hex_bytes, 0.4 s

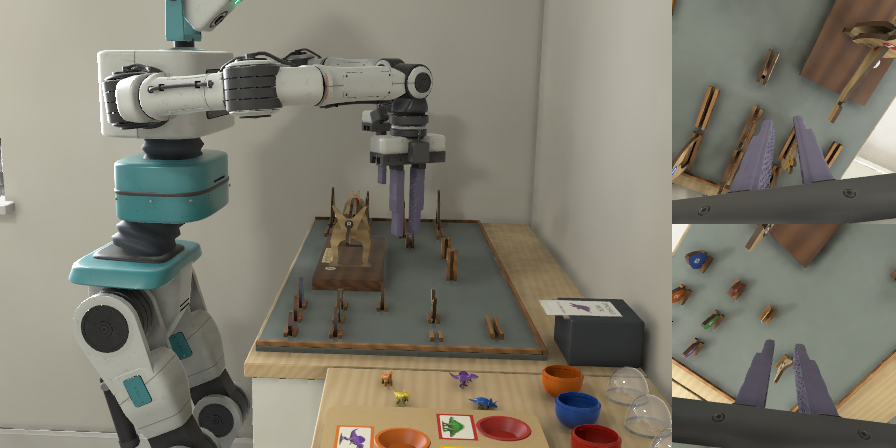R 127 304 1421, 0 100 1, 89 0 46, 24. L 130 297 1972, 0 100 0, -87 0 -50, 24. Base. Camera 466, 0 20 98, 100 -1 0

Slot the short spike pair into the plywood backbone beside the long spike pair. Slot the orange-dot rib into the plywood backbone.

5DE8519797FF7F0BA6CF16E86238AE80280ABACCF1800800800
